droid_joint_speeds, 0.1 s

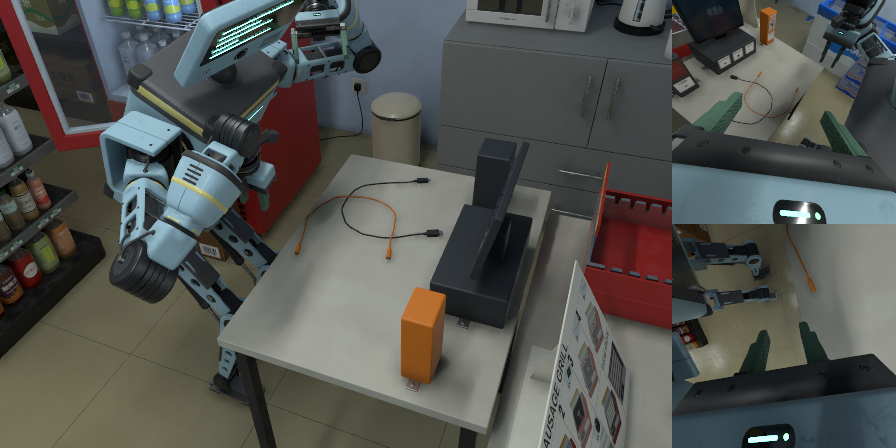R joints 109 59 -43 133 -58 108 -7, 322 -232 185, -11 23 -97, 99 -2 -12, 42. L joints 101 52 -2 141 -66 90 30, 308 177 340, 40 -76 -50, -88 -47 0, 110. Torso joints 357. Base. Camera 953 -1097 979, -35 69 -64, 91 40 -6

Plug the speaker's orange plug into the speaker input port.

[0.46, -0.40, -0.84, 0.04, -0.42, 0.09, 0.04, 0.62, 0.12, -0.01, -0.04, -0.04, 0.02, 0.01, 0.02, 0.00, -0.019, 0.000, 0.000, 0.00]
